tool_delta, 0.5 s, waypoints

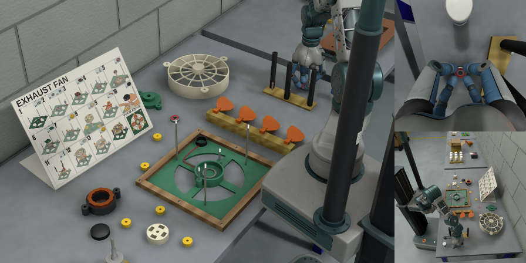R 369 1202 1767, 0 100 0, -99 0 -15, 24, tips 0 -21 158, 21 0 158, 0 22 159, -22 0 158. Base. Camera 2024, 0 63 78, 100 0 0

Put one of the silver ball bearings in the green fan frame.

R500500501500500500476t500507496i490500494m500488494r511500494 B500500500
